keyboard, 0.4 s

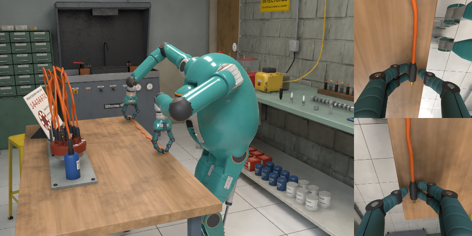R -309 577 2314, -9 99 11, -94 -5 -34, 19, tips 0 -19 145, 12 17 146, -12 16 147. L -74 577 1679, 0 99 -13, 94 4 35, 18, tips 0 20 146, 12 -16 147, -12 -16 147. Base. Camera 595, 0 25 97, 100 1 0

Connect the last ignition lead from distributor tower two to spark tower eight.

R> x9 thumb 0 2 0 index 0 -5 0 middle 0 3 0 L> x18 thumb 0 -4 -2 index 0 4 -2 middle 0 4 -1
